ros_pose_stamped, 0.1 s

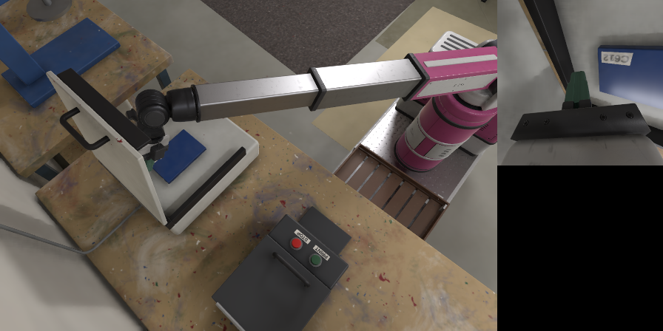R 999 -563 150, 50 0 -87, -87 0 -50, 0. Camera 1055 -85 904, -29 -32 -90, -67 74 -5
pose: {position: {x: 0.9988, y: -0.5629, z: 0.1500}, orientation: {x: -0.682, y: 0.683, z: -0.184, w: 0.183}}
gripper: {position: 0.0000}

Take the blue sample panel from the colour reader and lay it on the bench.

pose: {position: {x: 1.0052, y: -0.5658, z: 0.1215}, orientation: {x: -0.682, y: 0.683, z: -0.184, w: 0.183}}
